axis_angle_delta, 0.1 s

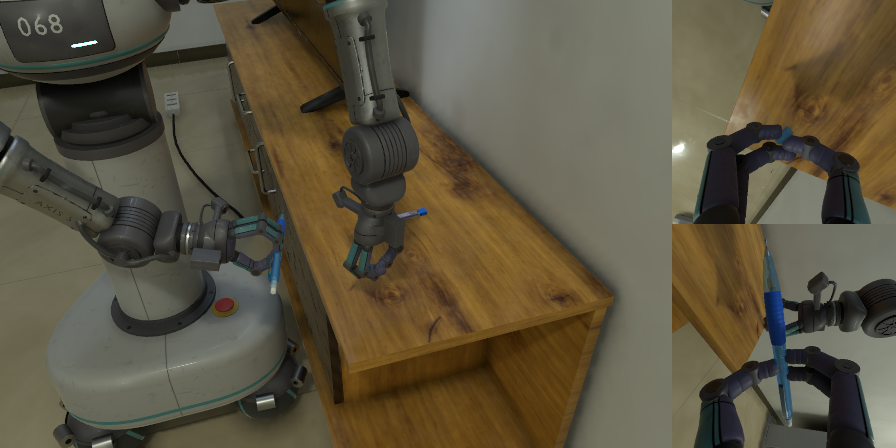R 304 198 109, 24 95 -21, 11 18 98, 3, tips 0 -9 83, 8 5 85, -8 5 85. L 323 301 55, -3 -4 -100, -38 92 -3, 0, tips 0 4 84, 8 -6 85, -8 5 82. Camera 809 145 493, -80 18 -58, 26 96 -6

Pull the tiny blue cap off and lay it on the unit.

right position: 0.0 0.0 0.0; gripper: 0.0; thumb: 0.0 1.8 -1.6; index: 0.0 -1.8 -1.7; middle: 0.0 -1.8 -1.6
left position: -2.2 1.8 -2.5; rotation: 0.83 -0.55 -0.11 2.7; thumb: 0.0 -0.8 -0.6; index: 0.0 1.4 -0.9; middle: 0.0 0.1 -0.2
